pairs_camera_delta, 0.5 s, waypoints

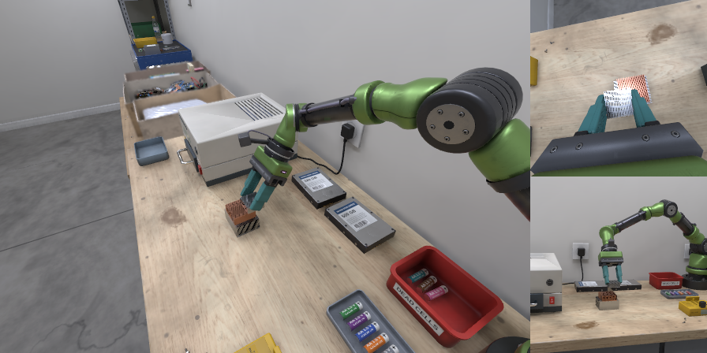R -32 54 608, -46 83 31, -48 -53 70, 44. Camera 516, -3 -79 -61

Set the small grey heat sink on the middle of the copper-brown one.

position x=-13 y=+0 z=+7 rotation rx=+0.0 ry=-0.1 rz=+0.0 grip=-10
